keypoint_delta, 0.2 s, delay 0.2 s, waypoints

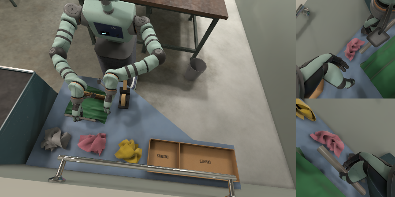R -317 821 248, -3 99 -14, -20 -14 -97, 8, tips 13 31 103, 18 52 105, 3 53 105. L -148 770 294, -1 100 -6, 12 6 99, 31, tips 12 -17 104, 18 -61 105, 3 -61 105. Base. Camera 875, 10 90 43, 99 -11 0

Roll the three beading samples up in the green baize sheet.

R518500586497498490501500506t501511496i499491497m500496498 L500500502501501501500499492t500499500i500501500m500501500 B500500500
